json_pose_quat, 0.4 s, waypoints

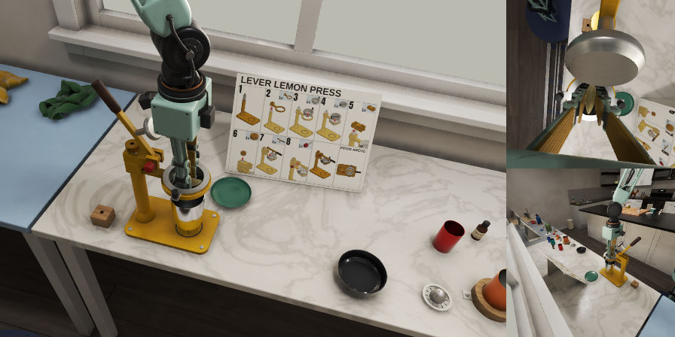R 450 -523 207, 0 0 -100, 100 0 0, 22. Base. Camera -138 -768 879, 70 11 -71, 23 -97 8
{"arm": {"position": [0.450, -0.523, 0.207], "rotation": [0.002, -0.708, -0.706, -0.001], "gripper": 0.022}, "base": [0.000, 0.000, 0.000]}

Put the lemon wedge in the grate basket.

{"arm": {"position": [0.450, -0.523, 0.211], "gripper": 0.034}}
